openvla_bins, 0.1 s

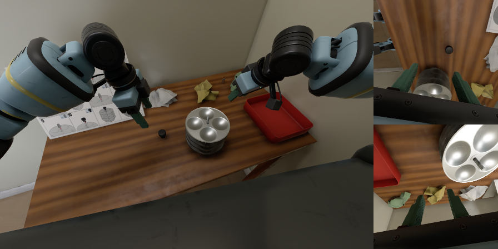R 175 -101 496, -16 21 96, -91 35 -23, 46. L -126 -32 452, 18 58 80, -2 -81 59, 70. Base. Camera 564, 0 -60 -80

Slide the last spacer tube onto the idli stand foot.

121 117 135 131 133 137 95 122 134 123 129 122 122 163 128 128 128
